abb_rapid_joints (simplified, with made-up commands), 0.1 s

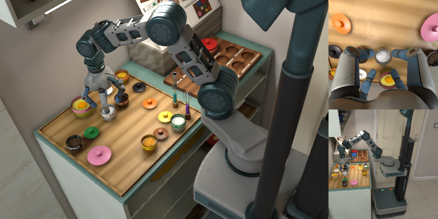R joints 21 -39 27 92 -1 61 -30, 613 76 915, 0 0 -100, 66 75 0, 68, tips 0 -44 157, 43 0 157, 0 43 157, -43 0 157. Torso joints 556. Base. Camera -188 668 1838, 46 -53 -72, -80 -60 -7
MoveAbsJ [20.6,-38.9,27.3,92.0,-0.6,60.7,-30.2], v10, fine, tool0;
g_MoveTo 67.6;
Set_thumb [0.0,-43.6,157.2];
Set_index [43.1,0.0,157.2];
Set_middle [0.0,42.9,157.5];
Set_ring [-43.1,0.0,157.2];
Set_torso [556.4];
Set_base [0.0,0.0,0.0];

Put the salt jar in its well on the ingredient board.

MoveAbsJ [20.8,-39.0,28.2,92.8,-0.6,59.0,-30.3], v40, fine, tool0;
g_MoveTo 68.2;
Set_thumb [0.0,-44.0,157.3];
Set_index [43.5,0.0,157.3];
Set_middle [0.0,43.3,157.6];
Set_ring [-43.4,0.0,157.3];
Set_base [-0.1,0.0,0.0];
